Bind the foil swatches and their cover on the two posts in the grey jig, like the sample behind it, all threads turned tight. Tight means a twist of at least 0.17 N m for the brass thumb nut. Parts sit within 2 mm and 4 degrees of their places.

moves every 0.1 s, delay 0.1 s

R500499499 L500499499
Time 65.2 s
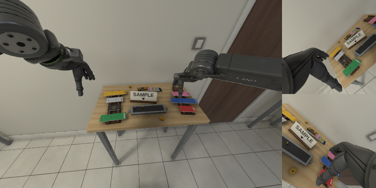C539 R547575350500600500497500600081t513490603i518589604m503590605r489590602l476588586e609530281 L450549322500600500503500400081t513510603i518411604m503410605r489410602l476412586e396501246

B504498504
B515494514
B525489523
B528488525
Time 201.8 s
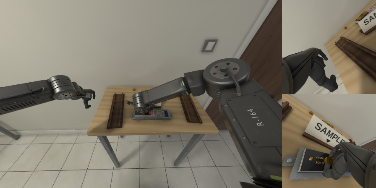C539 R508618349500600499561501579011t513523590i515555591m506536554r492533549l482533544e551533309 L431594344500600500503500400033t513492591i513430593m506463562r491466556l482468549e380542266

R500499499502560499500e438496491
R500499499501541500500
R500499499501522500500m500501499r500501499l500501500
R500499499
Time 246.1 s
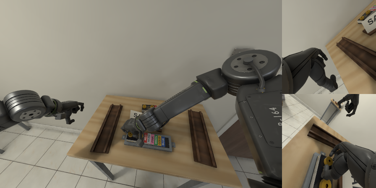C539 R486617311500600500410500544017t514519591i514560592m506536562r492534556l482533550e569530306 L423594321500600501486501401033t513492591i513430593m506463562r491466556l482468549e371554240

Ri500495500
Rt500499500i500499500
Rt500501499i500498499r500500499
Rt500504498i501496497m500500497r500500497l500500498
R501500499500503500500i501495497
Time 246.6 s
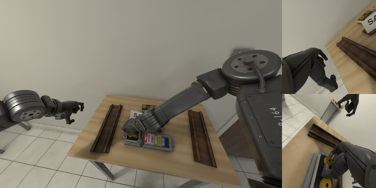C539 R486617311500600500410500544013t514521590i514556592m506536562r492534555l482533550e569530306 L423594321500600501486501401033t513492591i513430593m506463562r491466556l482468549e371554240

R501500499500521500500t501506498i501494498e497511504
R501500499500541500500m500500497r500500498l501500498
R501499499501558500500r500500498
R501499499501567500500t501506498i501494498m500500497r500500498l501500498e461522512
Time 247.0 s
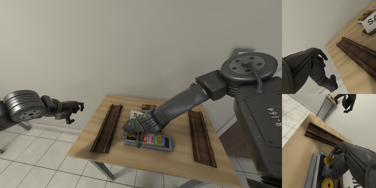C539 R486617311501600499423501564011t514522590i515555591m506536558r492534552l482533547e567534308 L423594321500600501486501401033t513492591i513430593m506463562r491466556l482468549e371554240

R500499499501571500500m500500497r500500498l500500498e442504507
R500499499501572500500r500500498e426482497
R500499499502572499500m500500498r500500498l500500498e422475490
R500499499502572499500e423471482
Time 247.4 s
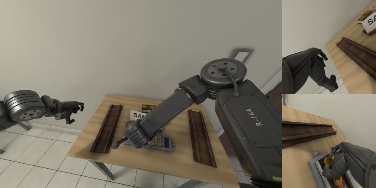C539 R486618311500600498486502599011t513522590i515555591m506537555r492534550l482533545e548533309 L423594321500600501486501401033t513492591i513430593m506463562r491466556l482468549e371554240

R501499499502572499500e428473476
R501499500502572499500m500501499r499501499l500501499e435478474
R501499500502572499500e443484474
R501499500501569499500e453491477
